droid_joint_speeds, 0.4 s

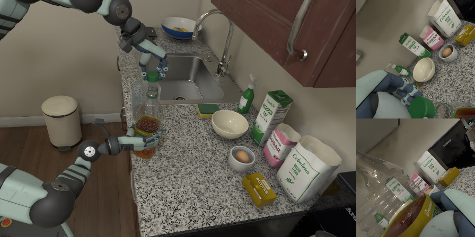R joints 70 21 60 97 -76 52 -41, 585 -4 118, 66 75 9, 75 -66 -2, 74, tips 14 -4 104, 17 87 105, 3 78 106, -10 82 104. L joints 140 -11 54 56 68 -29 -15, 584 -9 316, 0 0 -100, -99 -14 0, 29, tips 13 -19 104, 17 -60 105, 3 -61 105, -10 -55 102. Torso joints 769. Camera 461 -630 680, 26 74 -62, 96 -23 13

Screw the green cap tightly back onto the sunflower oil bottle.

[0.00, 0.00, 0.00, 0.00, 0.00, 0.00, 0.00, 0.27, -0.003, -0.002, 0.001, 0.000, 0.000, 0.000, 0.000, 0.000, 0.000, 0.000, 0.000, 0.000, -0.08, 0.05, 0.05, 0.16, -0.06, 0.17, 0.13, 0.83, 0.000, 0.000, 0.000, 0.000, 0.000, 0.000, 0.000, 0.000, 0.000, 0.000, 0.000, 0.000, 0.000]
